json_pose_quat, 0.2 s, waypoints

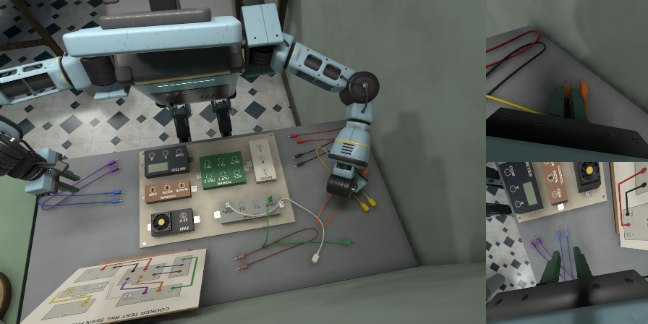R 400 -358 224, 0 18 -98, 100 0 1, 25. L 416 576 15, -43 67 -60, 84 54 0, 11. Base. Camera 719 82 932, -40 7 -91, 16 99 0
{"right": {"position": [0.400, -0.358, 0.224], "rotation": [0.060, -0.703, -0.706, -0.064], "gripper": 0.025}, "left": {"position": [0.416, 0.576, 0.015], "rotation": [0.391, -0.428, -0.786, -0.214], "gripper": 0.011}, "base": [0.000, 0.000, 0.000]}

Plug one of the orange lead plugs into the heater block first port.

{"left": {"position": [0.416, 0.576, 0.030], "gripper": 0.000}}
